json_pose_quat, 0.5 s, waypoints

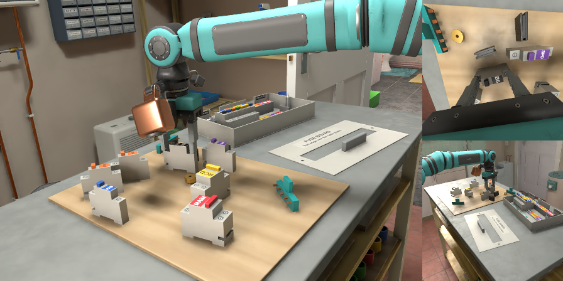R 843 309 67, 0 0 -100, -94 -34 0, 61. Base. Camera 235 829 377, 65 -67 -35, -73 -68 -6
{"arm": {"position": [0.843, 0.309, 0.067], "rotation": [0.000, -0.820, 0.572, 0.000], "gripper": 0.061}, "base": [0.000, 0.000, 0.000]}

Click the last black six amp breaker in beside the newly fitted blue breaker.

{"arm": {"position": [0.843, 0.310, 0.068], "rotation": [-0.001, -0.820, 0.572, 0.000], "gripper": 0.009}}
